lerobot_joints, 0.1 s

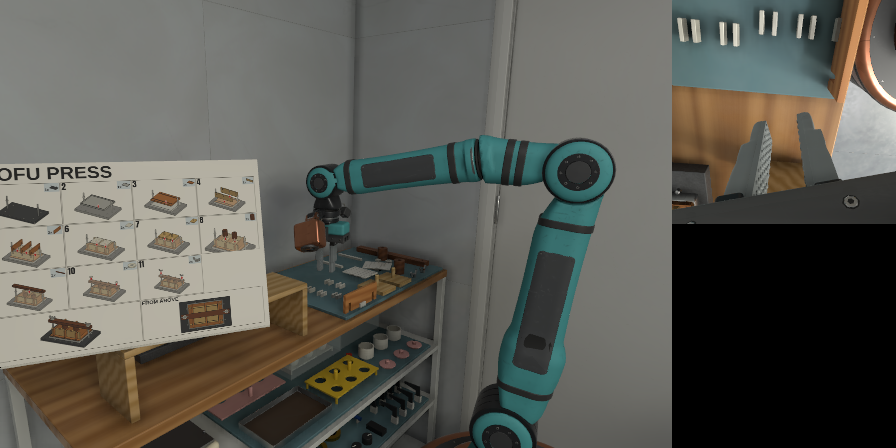R joints -22 -12 113 0 79 -95, 493 177 127, 0 1 -100, -89 -45 0, 23. Base. Camera -340 890 489, 73 -65 -22, -66 -75 1
{"j1.pos": -22.2, "j2.pos": -12.3, "j3.pos": 113.2, "j4.pos": 0.3, "j5.pos": 78.8, "j6.pos": -94.5, "grip.pos": 21, "forward.pos": 0.0, "left.pos": 0.0, "turn_left.pos": 0.0}

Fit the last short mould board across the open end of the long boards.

{"j1.pos": -17.1, "j2.pos": -16.8, "j3.pos": 119.5, "j4.pos": -0.3, "j5.pos": 77.1, "j6.pos": -87.5, "grip.pos": 21, "forward.pos": -0.1, "left.pos": 0.0, "turn_left.pos": 0.0}
